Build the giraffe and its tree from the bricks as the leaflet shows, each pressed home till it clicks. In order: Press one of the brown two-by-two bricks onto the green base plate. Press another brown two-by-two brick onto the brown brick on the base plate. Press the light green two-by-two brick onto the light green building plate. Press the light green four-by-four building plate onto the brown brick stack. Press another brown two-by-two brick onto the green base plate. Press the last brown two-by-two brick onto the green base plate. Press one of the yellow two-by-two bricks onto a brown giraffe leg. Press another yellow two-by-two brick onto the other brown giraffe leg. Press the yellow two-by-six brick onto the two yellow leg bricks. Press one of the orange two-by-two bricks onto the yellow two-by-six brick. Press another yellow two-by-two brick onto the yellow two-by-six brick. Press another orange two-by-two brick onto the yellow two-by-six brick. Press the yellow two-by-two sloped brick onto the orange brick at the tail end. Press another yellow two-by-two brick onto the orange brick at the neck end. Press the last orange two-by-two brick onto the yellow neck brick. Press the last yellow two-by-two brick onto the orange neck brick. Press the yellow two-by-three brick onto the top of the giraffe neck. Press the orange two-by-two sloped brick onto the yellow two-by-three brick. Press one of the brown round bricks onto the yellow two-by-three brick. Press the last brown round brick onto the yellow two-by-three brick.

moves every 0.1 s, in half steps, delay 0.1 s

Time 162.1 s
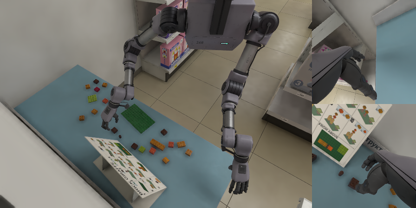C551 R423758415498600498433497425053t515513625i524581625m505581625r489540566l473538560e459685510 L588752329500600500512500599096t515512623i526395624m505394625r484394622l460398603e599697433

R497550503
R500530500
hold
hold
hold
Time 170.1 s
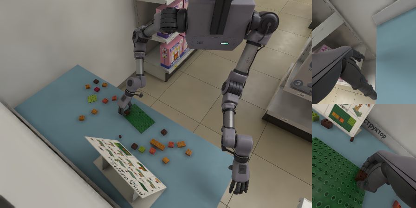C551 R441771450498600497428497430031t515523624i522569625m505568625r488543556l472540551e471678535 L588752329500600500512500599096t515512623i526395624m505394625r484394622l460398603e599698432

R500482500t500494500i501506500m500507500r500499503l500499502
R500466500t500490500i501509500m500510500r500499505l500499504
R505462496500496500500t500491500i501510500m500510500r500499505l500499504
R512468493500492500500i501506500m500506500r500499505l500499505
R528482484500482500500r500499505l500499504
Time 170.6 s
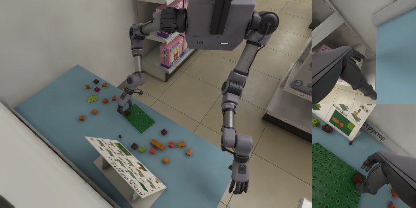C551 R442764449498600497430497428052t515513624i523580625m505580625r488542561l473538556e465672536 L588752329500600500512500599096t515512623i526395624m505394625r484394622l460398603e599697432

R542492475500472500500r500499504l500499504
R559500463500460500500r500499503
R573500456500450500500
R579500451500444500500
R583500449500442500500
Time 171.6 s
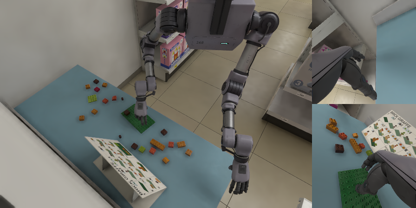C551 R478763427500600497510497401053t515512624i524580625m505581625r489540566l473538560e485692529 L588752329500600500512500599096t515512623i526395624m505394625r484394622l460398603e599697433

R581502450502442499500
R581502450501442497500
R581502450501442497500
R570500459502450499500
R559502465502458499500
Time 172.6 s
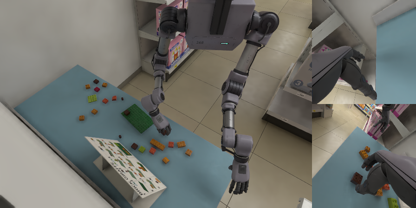C551 R505765410502600497568497427053t515512624i524580625m505581625r489540566l473538560e502707506 L588752329500600500512500599096t515512623i526395624m505394625r484394622l460398603e599697433

hold
hold
hold
hold
R499500503
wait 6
R502516499t500504500i500496500m500497500
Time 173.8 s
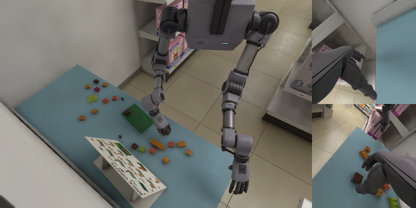C551 R505765411502600497568497427053t515512624i524580625m505581625r489540566l473538560e501707506 L588752329500600500512500599096t515512623i526395624m505394625r484394622l460398603e599697432

R504532499t500508500i499493500m500493500
R504542500t500510500i499490500m500490500
R502540499t500511500i499489500m500489500
R500524500t500510500i499490500m500489500
Rt500508500i500496500m500495500
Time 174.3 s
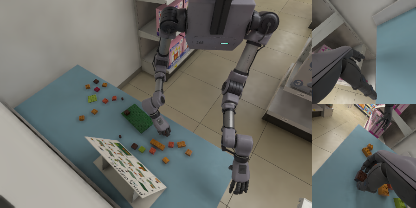C551 R505773411502600498568497427031t515524624i522569625m505569625r489540566l473538560e504708504 L588752329500600500512500599096t515512623i526395624m505394625r484394622l460398603e599697433

Rt500505499i500497499m500498499
Rt502522493i499489497m500491496r500500498l500500498
Rt504536484i498481493m500483492r500500497
Rt505540481i498478492m500480491l500500497
R500500500t505541481i498476492m500478491r500500497
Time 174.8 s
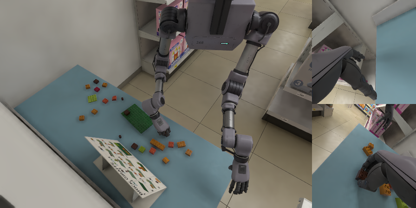C551 R505773411502600497568497427025t514527624i522567625m505567625r489540563l473538557e504708504 L588752329500600500512500599096t515512623i526395624m505394625r484394622l460398603e599697432

Rm500478490r500500497l500500498
Rt506539482i498477492l500500498
Rt505536485i498480493m500481492r500500497l500500498
Rt505532487i499482494m500483493l500500498
Rt505529489i499484495m500485494r500501497l500501498
Rt504527491i499485496m500486495l500501498
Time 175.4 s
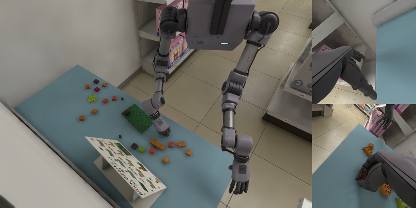C551 R505773411502600497568497427026t514526624i522566625m505567625r489540559l473538554e504708504 L588752329500600500512500599096t515512623i526395624m505394625r484394622l460398603e599697432

Rt504525491i499486495m500487495r500501498l500501498
R500498500t503523493i499487496m500488496r500501499
R500482500t503522493r500501499l500501499
R498464501t503525492i499486496m500488495r500501499
R493458503500496500500t503527491m500487495r500501499l500501499
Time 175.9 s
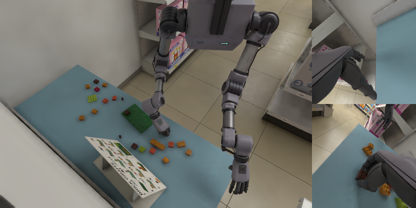C551 R505771411502600497568497427026t515526624i522567625m505567625r488542556l472539551e503708505 L588752329500600500512500599096t515512623i526395624m505394625r484394622l460398603e599697432

R486464508500490500500t503528490i499485495m500486494
R470476516502480499500t504531489i499483495m500485494
R453488528502470499500t504532488
R434494540500456500500
R420494547500446500500t504531488
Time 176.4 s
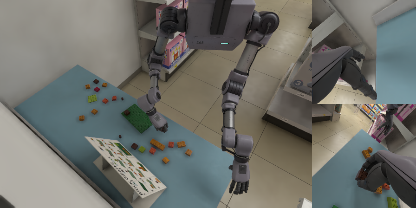C551 R498764415502600498580497439026t515526624i522566625m505566625r488543556l472540551e485702507 L588752329500600500512500599096t515512623i526395624m505394625r484394622l460398603e599697432

R414494550500442500500t503530489
R409494552499440498500
R411494551501440497500t503529490i499484495m500486495
R410494554502438499500
R413494550500440500500t503527491i499485496m500487495
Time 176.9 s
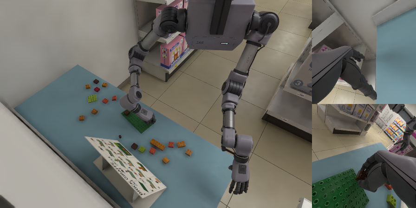C551 R476763428503600499599496488026t515526624i522566625m505567625r488543556l472540551e460688503 L588752329500600500512500599096t515512623i526395624m505394625r484394622l460398603e599697432

R413496552500440500500i499486495
R411496553502438499500t503526492
R411496553502438499500t503525492i499486496m500488495
R413496552501440502500
R420496547501446502500t504527491i499486496m500487495
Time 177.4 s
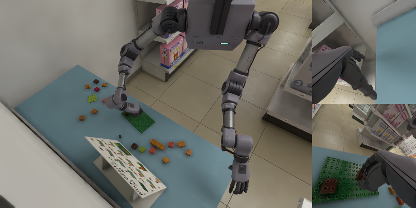C551 R453761442504600501592496540026t515525624i522566625m505566625r488543556l472540551e453683498 L588752328500600500512500599096t515512623i526395624m505394625r484394622l460398603e599697432

R436498539501456502500
R452504530503466501500
R473516518501478502500
R487524510
R497518503501496502500
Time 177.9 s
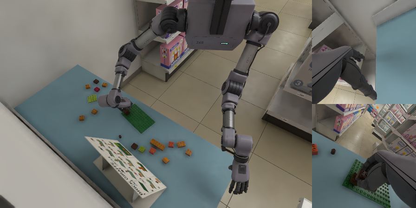C551 R440763450504600502575496566026t515525624i522566625m505566625r488543556l472540551e453684496 L588752329500600500512500599096t515512623i526395624m505394625r484394622l460398603e599697433

R498508501
hold
R500500500500500500500
hold
hold
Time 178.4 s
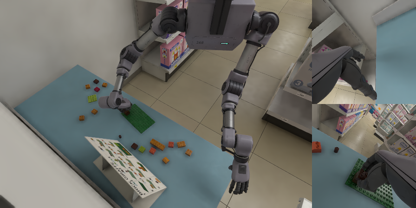C551 R440764450503600502574496567026t515525624i522566625m505566625r488543556l472540551e454685495 L588752329500600500512500599096t515512623i526395624m505394625r484394622l460398603e599697432

hold
hold
R503502501501498502500
R506504500499494503500
R506506500
R503506501
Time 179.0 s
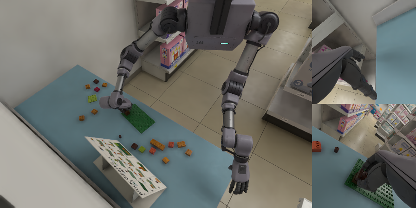C551 R441765450502600502572497569026t515525624i522566625m505566625r488543556l472540551e455686496 L588752329500600500512500599096t515512623i526395624m505394625r484394622l460398603e599697432

R501506502
R500506500
R500506500
R500506500501500502500
R500508500
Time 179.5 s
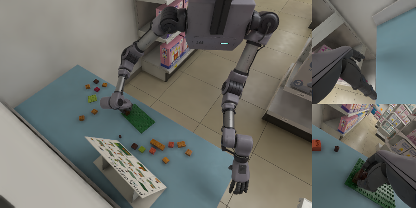C551 R441766450502600502572497569026t515526624i522566625m505566625r488543556l472540551e456687495 L588752329500600500512500599096t515512623i526395624m505394625r484394622l460398603e599697432

R502508499
Rt503528490i499485495
Rt503529490i499484495m500486495
hold
Rt503531489m500485494
R502508499
R503512501t503530489
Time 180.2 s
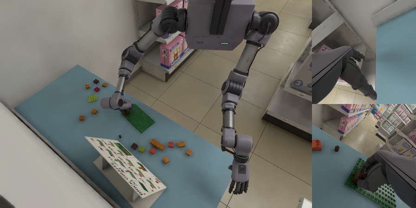C551 R441766450501600502572498569026t515526624i522566625m505566625r488543556l472540551e457687495 L588752329500600500512500599096t515512623i526395624m505394625r484394622l460398603e599697432

R503516501
R503516501
R504518500
hold
Rt504531488
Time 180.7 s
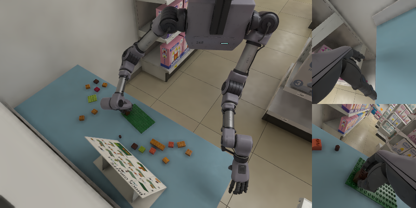C551 R441767450501600503572497569025t515526624i522566625m505566625r488543556l472540551e458688494 L588752329500600500512500599096t515512623i526395624m505394625r484394622l460398603e599697432

Rt504532488i499483494m500484494
hold
Rt503525492i499487496m500488496
R503508501t501509498i500495499m500496499
R500500500t500499500i500500501m500500501
R500498500i500501500m500501500
hold
Rt500500499i500501500
